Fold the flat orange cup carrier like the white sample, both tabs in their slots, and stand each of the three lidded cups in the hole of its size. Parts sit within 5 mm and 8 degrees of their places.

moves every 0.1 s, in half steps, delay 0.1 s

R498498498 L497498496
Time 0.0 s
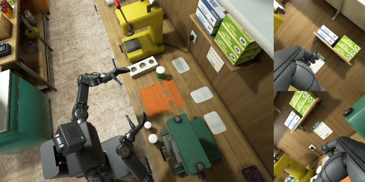C564 R473719314481502598598508518081t513490603i518589604m503590605r489590602l476588586e492753210 L458700367589503454454513412080t513510603i518411604m503411605r489410602l476412586e365756396

R497496496 L497496496
R497486496e500488500 L498486498e502488500
R499472496e500476498 L498472498e502474500
R500458498e500460500 L498458498e502460500
R498446498e500450502 L497444496e508450501
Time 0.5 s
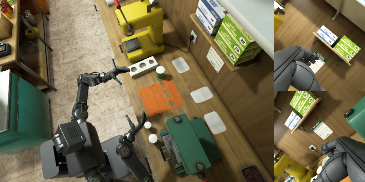C564 R473716314481502598598508518081t513490603i518589604m503590605r489590602l476588586e492749210 L458697368589503454454513412080t513510603i518411604m503411605r489410602l476412586e365753396

R497436496e500442502 L499436496e510444503
R497438496e500442502 L499438496e508444501
R499444496e500446500 L499442496e502446500
R500444498e500446500 L497444496e500444500
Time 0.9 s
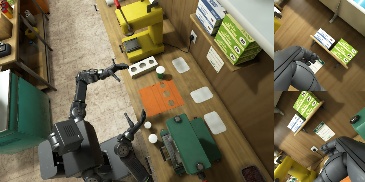C564 R473707314481502598598508518081t513490603i518589604m503590605r489590602l476588586e492741211 L458688368589503454454513412080t513510603i518411604m503411605r489410602l476412586e367745397

R498446498e500448500 L498446498e502448500
R498446498e500448500 L498446498e502448500
R497446496e500448500 L498446498e502448500
R497448496e500452498 L497448496e502450500
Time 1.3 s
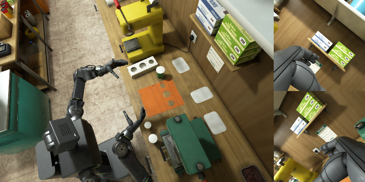C564 R473698314481502598598508518081t513490603i518589604m503590605r489590602l476588586e492732211 L458679368589503454454513412080t513510603i518411604m503411605r489410602l476412586e367736397

R497446496e500448500 L497446496e502448500
R500446498e500448498 L497446496e502448500
R500446498e500448498 L499446496e500448500
R499444496e500446498 L499444496e502446500
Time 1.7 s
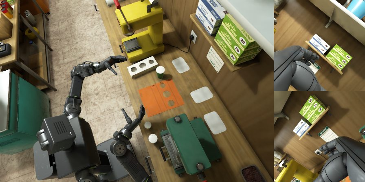C564 R473689314481502598598508518081t513490603i518589604m503590605r489590602l476588586e492723211 L458670368589503454454513412080t513510603i518411604m503411605r489410602l476412586e367727397

R497444496e500446500 L497442496e502444500
R497448496e500448498 L498446498e498446500
R497458496e500458498 L498458498e494456499
R497472496e499470496 L498472498e493468497
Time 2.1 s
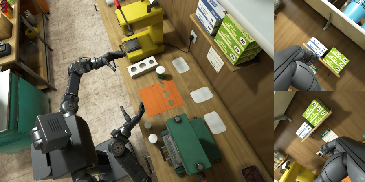C564 R473679314481502598598508518081t513490603i518589604m503590605r489590602l476588586e492712210 L458660368589503454454513412080t513510603i518411604m503411605r489410602l476412586e366716397

hold
hold
hold
hold
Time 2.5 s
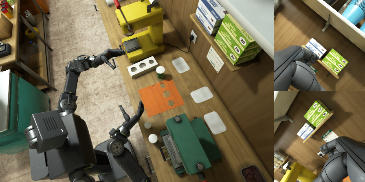C564 R473677314481502598598508518081t513490603i518589604m503590605r489590602l476588586e492710210 L458658368589503454454513412080t513510603i518411604m503411605r489410602l476412586e365714396

B501502500
L497498496 B505510498
R498498500 B511521496
B517533493
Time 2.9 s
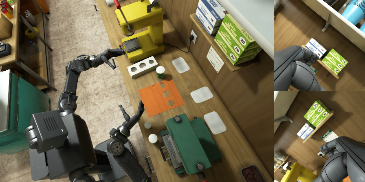C564 R474677314482501598598508518081t513490603i518589604m503590605r489590602l476588586e492710214 L459657368588503453453514413080t513510603i518411604m503411605r489410602l476412586e366714401

B522542491
B526550490
B528554490
B529556489
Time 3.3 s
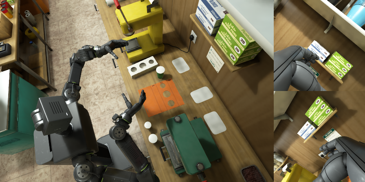C564 R477677335484502599598508516081t513490603i518589604m503590605r489590602l476588586e492710234 L463658389587503451451513414080t513510603i518411604m503411605r489410602l476412586e372714424

B529556489
B528553489
B524546491
B520538492
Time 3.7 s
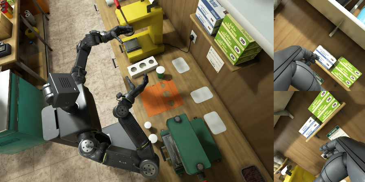C564 R480677356487502599599508513081t513490603i518589604m503590605r489590602l476588586e492710251 L468658410586503448449513415080t513510603i518411604m503411605r489410602l476412586e377714444

B515528494
B509517497
hold
hold
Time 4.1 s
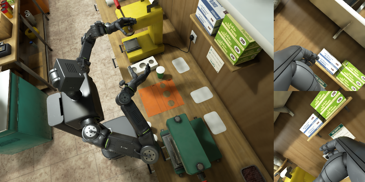C564 R483677369489502599599508511081t513490603i518589604m503590605r489590602l476588586e493710262 L472658424585503447447513416080t513510603i518411604m503411605r489410602l476412586e381714458

hold
hold
hold
hold
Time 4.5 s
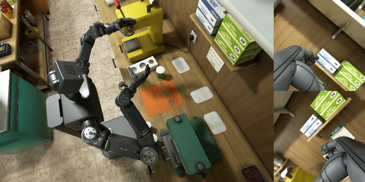C564 R482677367489501599599508511081t513490603i518589604m503590605r489590602l476588586e493710263 L471657422585503447447514416080t513510603i518411604m503411605r489410602l476412586e381714458

hold
hold
hold
hold
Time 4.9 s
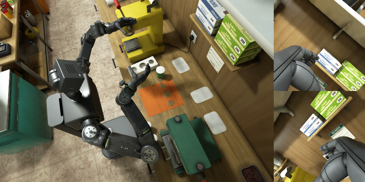C564 R483677368489502599599508511081t513490603i518589604m503590605r489590602l476588586e493710263 L472658423585503447447513416080t513510603i518411604m503411605r489410602l476412586e381714459

hold
hold
hold
R494506503499496504500
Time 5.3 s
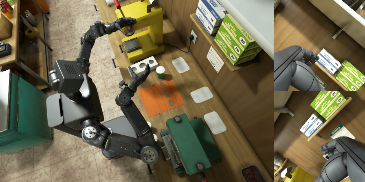C564 R483677368489502599599508511081t513490603i518589604m503590605r489590602l476588586e493710263 L472658423585503447447513416080t513510603i518411604m503411605r489410602l476412586e381714459

R488518516495486511500
R480534533491474521500
R469548549489462534500
R458558559490450546500
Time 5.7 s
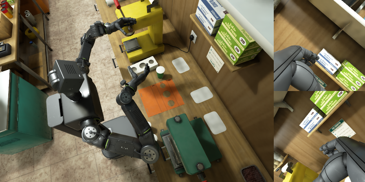C564 R480681372480504598597516520081t513490603i518589604m503590605r489590602l476588586e494712266 L472657423585503447447513416080t513510603i518411604m503411605r489410602l476412586e381714459

R445558564495440561500e501536532
R439548565503434576500e499542536
R443528565515434591500e498546541
R460506562527440605500e494556545
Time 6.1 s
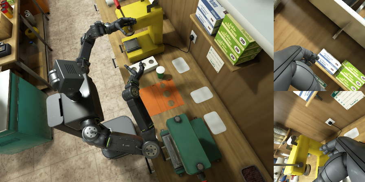C564 R470690383448492585572548549081t513490603i518589604m503590605r489590602l476588586e494719272 L472658423585503447447513416080t513510603i518411604m503411605r489410602l476412586e381714459

R495488561537452618500e489562552
R543480561543472629500e484566557
R598492563544494639500e480568555
R648526564541520644500e474572556
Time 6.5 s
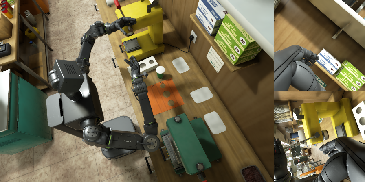C564 R471686393452439563514565574081t513490603i518589604m503590605r489590602l476588586e492729281 L472658423585503447447513416080t513510603i518411604m503411605r489410602l476412586e381714459

R687578562529542643500e469570553
R700638554512558640500e467564551
R694696541493568634500e466556547
R663742525476570627500e466552545
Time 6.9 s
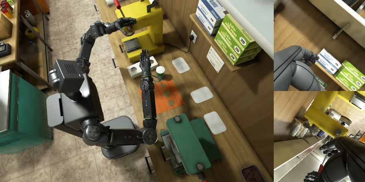C564 R503699404527419552483550585081t513490603i518589604m503590605r489590602l476588586e486741290 L472658423585503447447513416080t513510603i518411604m503411605r489410602l476412586e381714459

R622766507464568614500e465546541
R577768489456560601500e467540539
R537750477452550588500e471532534
R506714471454538573500e474526528
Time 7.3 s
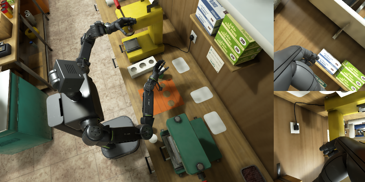C564 R525738406580459543482553583081t513490603i518589604m503590605r489590602l476588586e481748295 L472658423585503447447513416080t513510603i518411604m503411605r489410602l476412586e381714459

R490670469460528558500e479518523
R482620474470520543500e484512518
R487570482482512527500
R492532489
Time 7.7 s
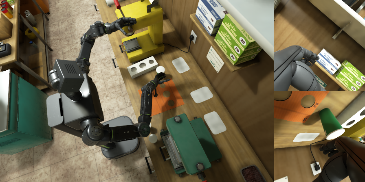C564 R525772401595503530475564572081t513490603i518589604m503590605r489590602l476588586e477752299 L472658423585503447447513416080t513510603i518411604m503411605r489410602l476412586e381714459

hold
hold
hold
hold
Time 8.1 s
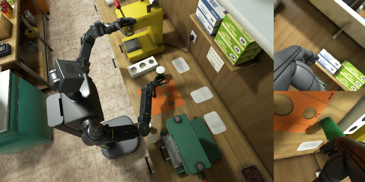C564 R525775400595507529474565571081t513490603i518589604m503590605r489590602l476588586e477752299 L472658423585503447447513416080t513510603i518411604m503411605r489410602l476412586e381714459

hold
hold
R497496496
hold
R497496494
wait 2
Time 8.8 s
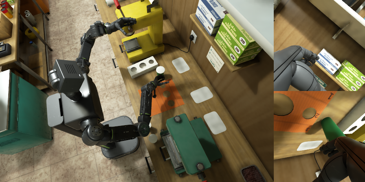C564 R525775400595507529474565571081t513490603i518589604m503590605r489590602l476588586e477752299 L472658423585503447447513416080t513510603i518411604m503411605r489410602l476412586e381714459

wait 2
Lm500503500
Li498500500m500520498r500513501l500504502
Li496500500m501543483r500537494l502524506
Li495500500m502548463r502553471l505549493
Lm501531462r502542456l506551470
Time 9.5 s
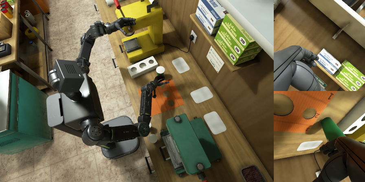C564 R525775400595507529474565571081t513490603i518589604m503590605r489590602l476588586e477752299 L472658423585503447447513416071t513510603i515411604m504442598r489435601l477426591e381714459

Lm501512476r502521463l504531460
Ll501508470
Lm500501496l500500489
Lr500500498l501500498
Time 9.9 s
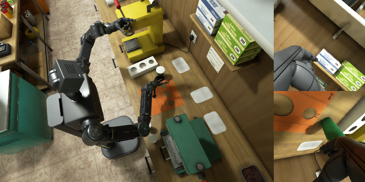C564 R525775400595507529474565571081t513490603i518589604m503590605r489590602l476588586e477752299 L472658423585503447447513416060t513511603i513413604m505463566r491467560l482468554e381714459

Rm500497500 Lm500500497r500499496l501500498
Ri498500500m500480498r500487501l500496502 Lr500499497l500499498
Ri496500500m501457484r500463494l502476506 Lr500500498
Ri496500500m502452463r502447471l505451493 Lr500500499
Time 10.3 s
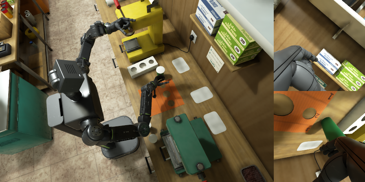C564 R525775400595507529474565571081t513490603i517589604m503578605r490583603l477585587e477752299 L472658423585503447447513416060t513511603i513413604m505463563r491466556l482467550e381714459

Ri497500500m501469462r502458455l506449470
Rm501488475r502480460l504469460
Rl501492470
Rm500499495r500500494l500500489
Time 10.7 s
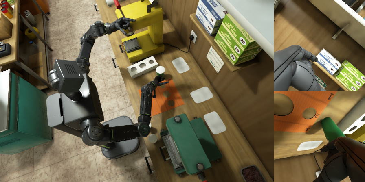C564 R525775400595507529474565571061t513490603i513589604m505538567r491534562l482532563e477752299 L472658423585503447447513416060t513511603i513413604m505463563r491466556l482467550e381714459

Rt500501500i500499500r500500498l500501496 Lt500498501i500502501
R499502496501502504500t500507501i500493501 L503508495502502502500t500493501i500507500
R501506494501502508500t500510499i500489496 L511522492507504505500t500490499i500512493
R502512488503506518500t500513494i500485489 L527546490514506512500t500488494i500512489
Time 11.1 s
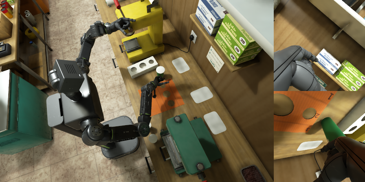C564 R525775399596508529473565571058t513491604i513587604m505537562r491534556l482533551e477752299 L472658423585503447447514416057t513509604i513416605m505463563r491466556l482467550e381714459

R505520481504510528500t500513488i500487487 L541568488521510517500i500511487
R507526475507512535500t500511488i500493492 L552590484527514522500i500509492
R508532473508514541500t500503493i500497496 L560602483532516524500i500504496
R508534473508514543500t500503497i500501500 L562606481532516526500t499505491i501503499
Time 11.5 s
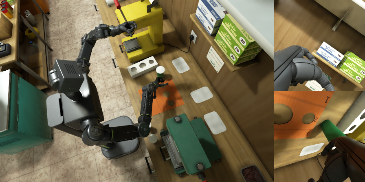C564 R526779396594523524467558575031t513509593i513569593m505537562r491534555l482533550e477752297 L479671421580519443440518422031t513492607i513433592m505463563r491466556l482467550e382717458

R510534472508514545500t500504500i500495498r500500499l501500499 L562608481534516527500t499500488i500501500
R510534470508516543500t500499500i500500499r501500500l501500500 L562610481534516527500t500493491
R512532470508516543500t500502500i500497499r501500500 L564610481534516527500t500495500i501505499m500500499
R510534470508516543500t500500498i500501500r500500501 L564610481532516528500t499502501i500501500m501500500
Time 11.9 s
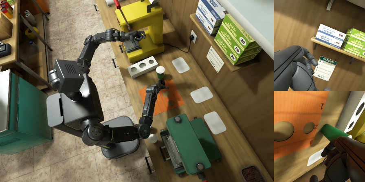C564 R527785393588543518461546580028t513511592i513566591m505537562r492534555l482533550e477752296 L489688419571539441431522431031t513492594i513434592m505463563r491466556l482467550e387720457

R512534470508514545500 L564608481532516528500t500498498i500499500m500501500
R512534470508514545500t500500499 L564610481532516528500t500499496m500500501
R512534470508514545500 L564608481534516525500
R512534470508514543500 L564610479534516525500t500498498
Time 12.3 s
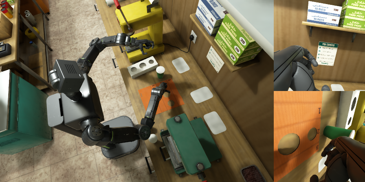C564 R529792388576564513458532585028t513511590i513567591m505537562r492534556l482533550e478752295 L500708416557560444421522442027t513489592i513435591m505464563r491466556l482467550e397725455

R512534470508516543500 L562610479534516525500t500498499
R512536470508516543500 L562610479534516527500m500500499
R512536470508514543500 L564610479534516527500
R512536472508514543500 L564610481534516527500
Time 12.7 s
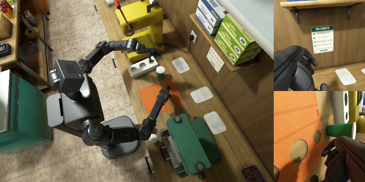C564 R531799383558581511460517590028t513511590i513567591m505537562r492534556l482533550e478751295 L510727414542578453413519455026t513487590i513434591m505463563r491466556l482467550e408729451

R511532476508514541500 L564610481534516525500e575508459
R507528481507512533500 L562612479534516525500
R504520485505508523500 L562612479534516525500
R501510490504506514500 L562612479534516525500
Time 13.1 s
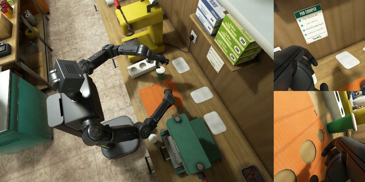C564 R532806379536593511465503594028t513511590i513567591m505537562r492534556l482533550e478750299 L522750411522592468406511469026t513487590i513434591m505463562r491466556l482467550e423732442

L562612479534514525500
L562614479534514525500
L560614479534514525500
L558612482534514523500
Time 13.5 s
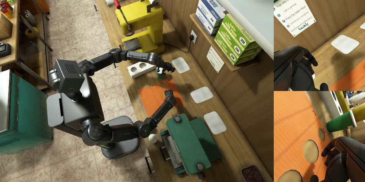C564 R533807378532594511467500594028t513511590i513567591m505537562r492534556l482533550e478750299 L533770408504599485402501480026t513487590i513434591m505463562r491466556l482467550e437733429

L554606482531514522500
L542588486527512518500
L529564488520508513500
L515538494513504508500
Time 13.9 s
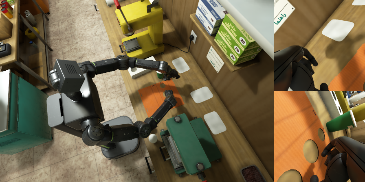C564 R533807378532594511467500594028t513511590i513567591m505537562r492534556l482533550e478750299 L541787406490599502401490488026t513487590i513434591m505463562r491466556l482467550e449732412

R496498499
hold
hold
hold
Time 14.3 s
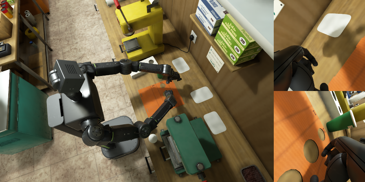C564 R533807378533594511467500594028t513511590i513567591m505537562r492534556l482533550e478750299 L543791406487599506401488488026t513487590i513434591m505463562r491466556l482467550e451731407

hold
hold
hold
L492496497
R496498501
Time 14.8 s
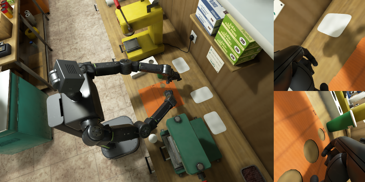C564 R533807378533594511467500594028t513511590i513567591m505537562r492534556l482533550e478750299 L543791405488599506401488488026t513487590i513434591m505463562r491466556l482467550e451731407

L492496497
hold
hold
hold
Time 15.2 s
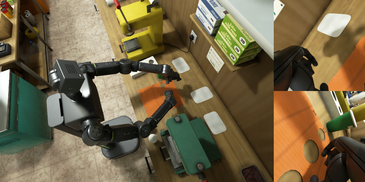C564 R532807378533594511467500594028t513511590i513567591m505537562r492534556l482533550e478750299 L542791405488599506401488488026t513487590i513434591m505463562r491466556l482467550e451732408

R495502497
R495510497
R493522497
R493532497
R493534497
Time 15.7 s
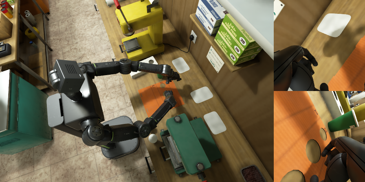C564 R532811378532594512467500594028t513511590i513567591m505537562r492534556l482533550e477751300 L542791405488599506401488488026t513487590i513434591m505463562r491466556l482467550e451732408

R493532495
R495526497
R496520499
R496514499
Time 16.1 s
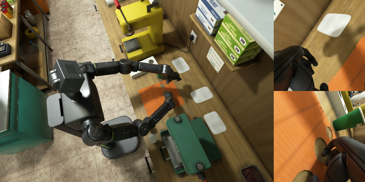C564 R532815378532594512467500594028t513511590i513567591m505537562r492534556l482533550e476751302 L542791405488599506401488488026t513487590i513434591m505463562r491466556l482467550e451732408

R496508499
R496504499
hold
hold
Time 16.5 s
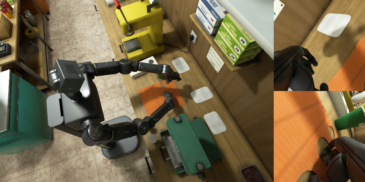C564 R532817378533594512467500594028t513511590i513567591m505537562r492534556l482533550e476751304 L542791405488599506401488488026t513487590i513434591m505463562r491466556l482467550e451732408

R498500498t500502500i500498501
Rt501508500i501492501
Rt501512500i501489501
Ri501488500
Rt501507500i501489500
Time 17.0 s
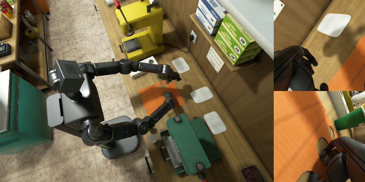C564 R532817378532594512467500594017t514519591i514560591m505537562r492534556l482533550e476751304 L542791405488599506401488488026t513487590i513434591m505463562r491466556l482467550e451732408

Rt500499500i500499500
R497502494498500500500t500497499i501496498m500500499r500500499l500500499
Rt500498498m500500497r500500497l500500498
Rt500502499i501493499
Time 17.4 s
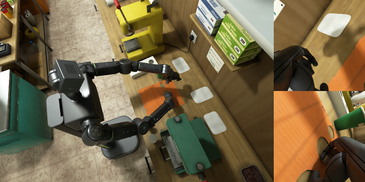C564 R532817378532594511467500594017t514518591i514558591m505537561r492534555l482533550e476751304 L542791405488599506401488488026t513487590i513434591m505463562r491466556l482467550e451732408

R497496496500500498500t500504499i500495500m500500497l500500498
R495492497501500496500r500500498l500500498
R495486497503500493500m500500498
R495478497505500489500i501495498r500501498l500501498 L496500499
